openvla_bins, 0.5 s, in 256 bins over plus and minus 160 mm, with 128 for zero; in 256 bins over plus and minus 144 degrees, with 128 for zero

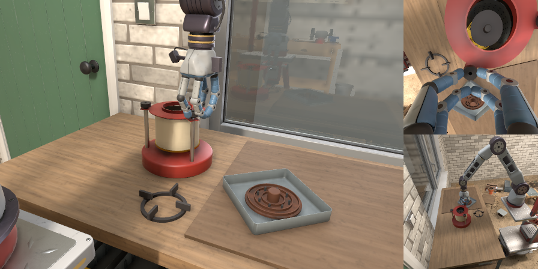R -6 -54 691, -3 92 40, 57 -31 76, 21, tips 18 -19 147, 18 18 147, -18 7 143, -18 -7 142. Camera 402, 4 -92 -39

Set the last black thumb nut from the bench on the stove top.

115 129 123 126 172 147 12 128 128 128 128 128 128 128 128 128 128 128 128
